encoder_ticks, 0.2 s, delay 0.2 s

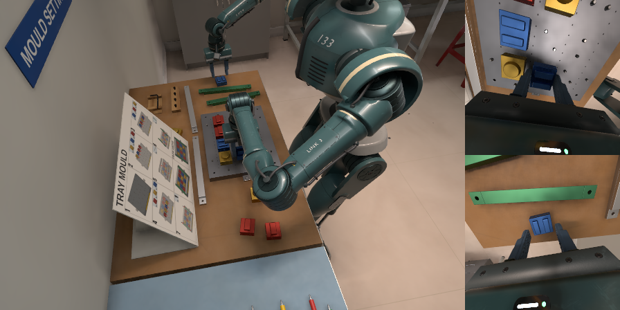R joints 52 83 -73 109 -101 72 -70, 360 -427 52, 0 0 -100, 99 11 0, 50. L joints 63 25 -85 114 -116 93 -2, 341 43 54, 0 0 -100, -100 -1 0, 42. Torso joints 431. Base. Camera 426 718 832, -5 -65 -76, -99 15 -6
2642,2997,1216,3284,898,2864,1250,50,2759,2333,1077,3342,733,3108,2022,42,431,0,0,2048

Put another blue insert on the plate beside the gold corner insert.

2608,2973,1196,3259,869,2817,1252,60,2753,2332,1069,3333,726,3101,2014,32,431,0,0,2048
